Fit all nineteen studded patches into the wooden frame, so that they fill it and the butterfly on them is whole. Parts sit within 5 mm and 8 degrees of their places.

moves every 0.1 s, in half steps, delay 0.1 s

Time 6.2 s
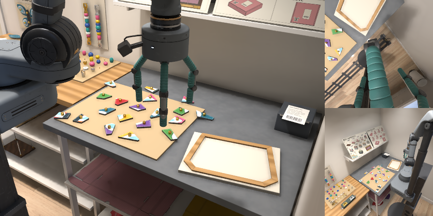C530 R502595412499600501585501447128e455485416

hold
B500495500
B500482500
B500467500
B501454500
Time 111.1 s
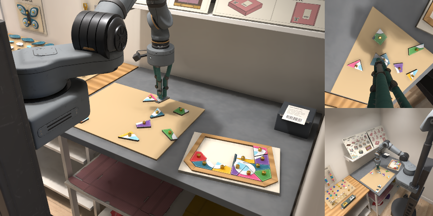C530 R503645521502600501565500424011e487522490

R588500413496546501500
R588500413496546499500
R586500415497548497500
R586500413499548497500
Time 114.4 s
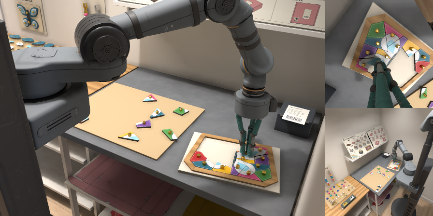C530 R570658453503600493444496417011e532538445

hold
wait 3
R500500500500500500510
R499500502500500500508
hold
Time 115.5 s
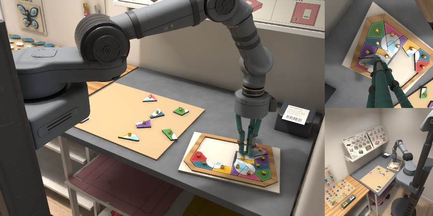C530 R570658453503600493444496417019e532537445

R484462503500494500500
R465460511499488502505
R437468523501480503500
R410482535501470504500
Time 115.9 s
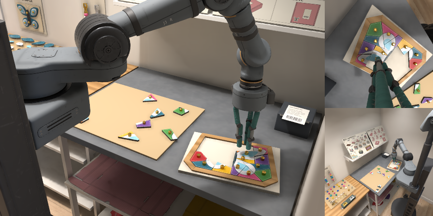C530 R566651454504600493448496415020e529530445

R394492540499462504500
R387498542499460504500
R385500542498460506500
R383502541498460506500
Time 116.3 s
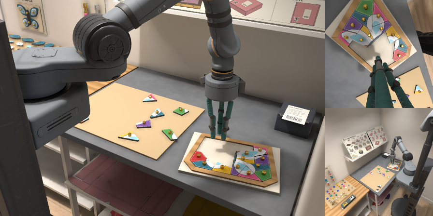C530 R545648463504600494472495404024e520519453

R383502541500460506500
R380502542501460504500
R383502541501460504500
R382504538500460506500
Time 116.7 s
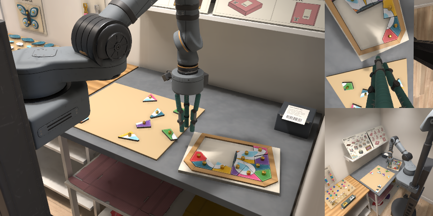C530 R519647472503600494504494400024e507515465

R381504540501460504500
R382504543501460504500
R383502541501460504500
R383502541501460504500
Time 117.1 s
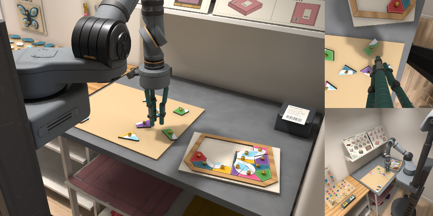C530 R493648481503600495534495406024e487515474

R383502541500460506500
R382502543500460506500
R384502543499460504500
R382502543501460503500
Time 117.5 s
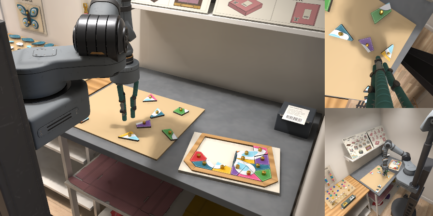C530 R467647490501600496561496421024e466514485

R382502543501460503500
R385502542501460504500
R392504540501462504500
R401506537501466503500
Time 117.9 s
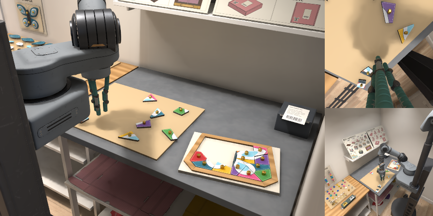C530 R442648500501600496583497444024e443514496

R424512525501474503500
R453522516499484502500
R480526510499492502500
R494524504
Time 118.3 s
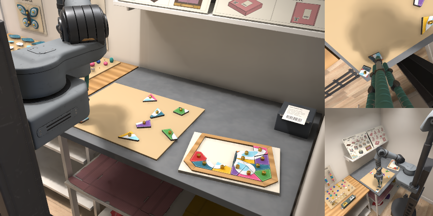C530 R425651506501600496592498461024e427517503

R500514500502500501500
R501504498
hold
hold
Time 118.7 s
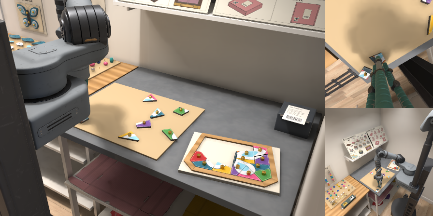C530 R424654506500600497593498462024e426520503

hold
R500508500502500501500
R500518500504500501500
R501520498
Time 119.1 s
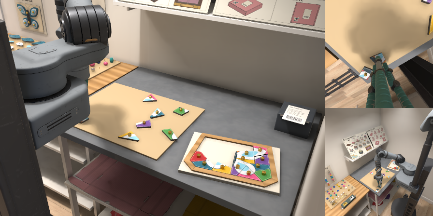C530 R424655506500600497593499462024e427521502

R500514500
R497508501
R499504502500500500476
hold
